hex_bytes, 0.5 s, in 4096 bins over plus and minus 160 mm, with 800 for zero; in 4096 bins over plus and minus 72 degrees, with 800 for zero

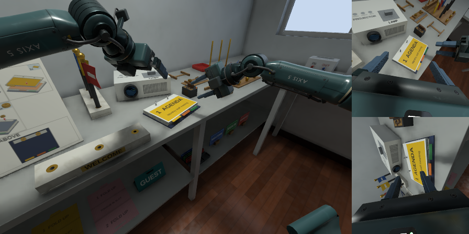R 85 228 531, -67 56 49, 45 83 -34, 50. L -90 141 457, 27 65 72, 94 -1 -34, 110. Base. Head -20 34. Camera 351, 0 56 83, 100 0 0

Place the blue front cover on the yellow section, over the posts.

8008008008008008008B2800800800800800800009728A427C8800800
